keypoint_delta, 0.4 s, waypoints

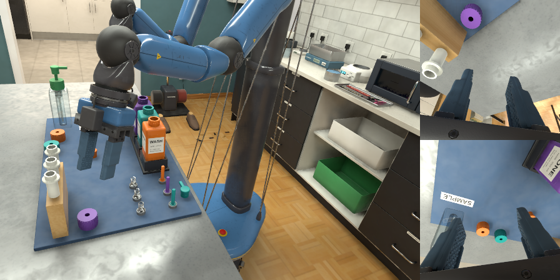R -288 338 932, -15 97 -20, 81 0 -58, 68. L -176 339 445, -14 93 -33, 91 -1 -42, 45. Base. Camera 532, 6 50 87, 99 -12 0

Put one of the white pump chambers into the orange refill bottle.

R500500500500500499500500500 L412506541501481469495480452 B500500500
